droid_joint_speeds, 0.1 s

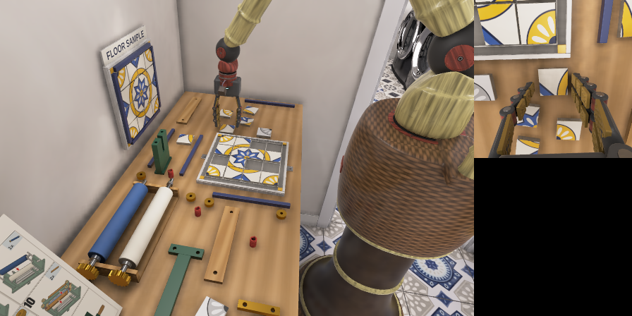R joints 13 41 30 77 0 32 67, 646 -140 43, -1 0 -100, 98 18 -1, 66. Torso joints 366. Base. Camera 283 794 646, 25 -75 -62, -94 -34 3

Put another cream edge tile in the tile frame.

[0.00, 0.05, 0.01, -0.03, 0.00, -0.02, 0.00, 0.50, 0.000, 0.000, 0.000, 0.00]
